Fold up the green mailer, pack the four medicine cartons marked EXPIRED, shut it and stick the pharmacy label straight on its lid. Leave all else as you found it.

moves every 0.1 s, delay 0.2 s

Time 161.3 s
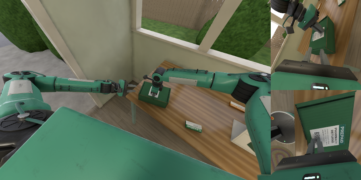C552 R538645352500600500537500593002e610561298 L499635356587540527480581446030e368578318

R544481493e531486479
R545482494500500501514e529488478
R545483493 L500499499
R543483493500500500514
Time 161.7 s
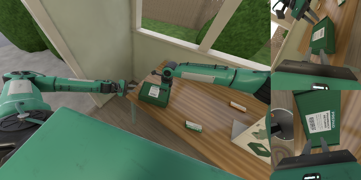C552 R554635350499600501537500593042e623554290 L499635356587540527479581446030e368578319

R537485494
R529488495
R524491496
R518493497
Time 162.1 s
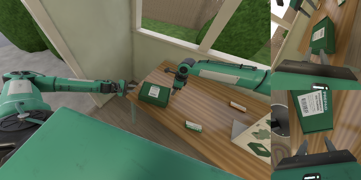C552 R569629348499600501537500593060e631552282 L499635356587540527479581446030e368578319

R510496497
R504498498
hold
hold
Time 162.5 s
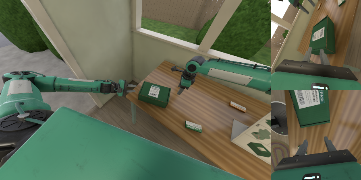C552 R577626347499600501537500593060e636551277 L499635356587540527479581446030e368578318

hold
hold
hold
hold
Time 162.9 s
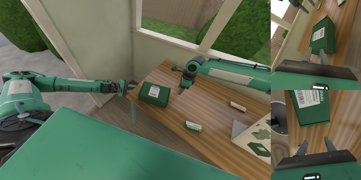C552 R578626347499600501537500593060e636551277 L499635356587540527480581446030e368578318

hold
hold
hold
hold
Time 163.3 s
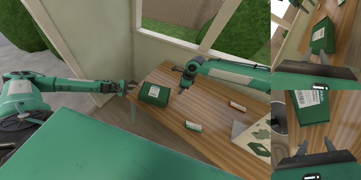C552 R577626347499600501537500593060e636551277 L499635356587540527480581446030e368578318

done
